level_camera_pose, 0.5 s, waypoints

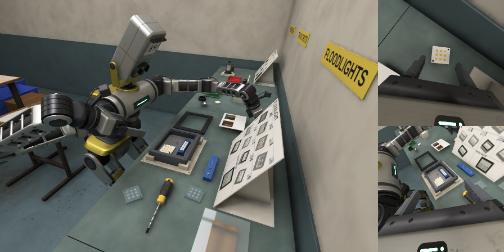R -173 318 537, 57 53 63, 73 4 -69, 110. L 398 491 884, 54 84 4, 4 2 -100, 74. Base. Camera 566, 2 50 86, 100 -4 0
R457579384557553563573504431110 L600623471554584504504502400074 B500500500

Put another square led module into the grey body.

L607622471557582509514501401074
